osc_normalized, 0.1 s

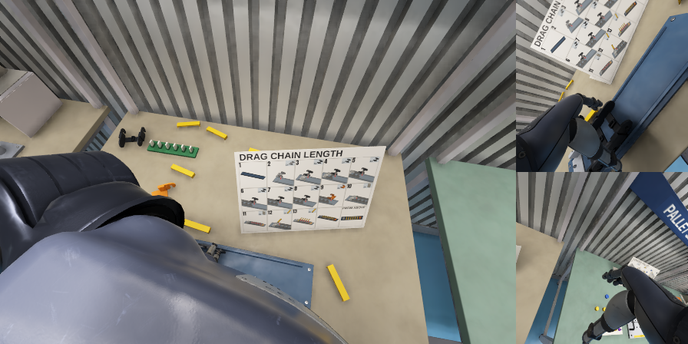R 441 -442 422, 0 0 -100, 100 0 0, 96, tips 15 -12 123, 21 106 124, 4 106 125, -13 107 122, -28 104 102. L 94 206 79, -4 24 -97, -99 -15 0, 96, tips 15 12 123, 24 -105 124, 6 -106 126, -10 -40 66, -21 -39 59. Base. Camera 108 36 758, 43 28 -86, 55 -84 0

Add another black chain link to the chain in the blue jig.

[0.000, 0.000, 0.000, 0.000, 0.000, 0.000, -1.00, 0.000, 0.000, 0.000, 0.000, 0.000, 0.000, 0.000, 0.000, 0.000, 0.000, 0.000, 0.000, 0.000, 0.000, 0.000, 0.000, 0.000, 0.000, 0.000, 0.000, 0.000, -1.00, 0.000, 0.000, 0.000, 0.000, 0.000, 0.000, 0.000, 0.000, 0.000, 0.000, 0.000, 0.000, 0.000, 0.000, 0.000, -0.112, 0.003, -0.085]
